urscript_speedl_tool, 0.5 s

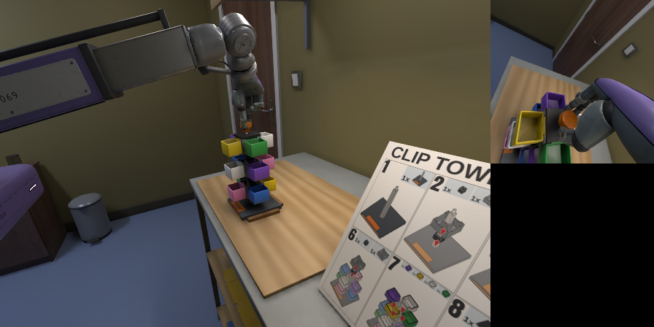R -10 121 668, 1 100 0, 11 0 99, 27, tips 16 25 122, 24 66 123, 7 66 123, -8 32 79, -18 32 70. Base. Camera 395, -3 34 94, 100 10 0

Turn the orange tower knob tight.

speedl(in_tool([0.000, 0.000, 0.000, 0.00, 0.02, 0.39]), a=5)
rq_move(228)
set_thumb([0.001, 0.024, -0.005])
set_index([-0.001, -0.010, -0.002])
set_middle([-0.001, -0.008, -0.004])
set_ring([0.000, -0.003, -0.010])
set_little([0.004, -0.003, -0.014])
set_base([0.000, 0.000, 0.000])
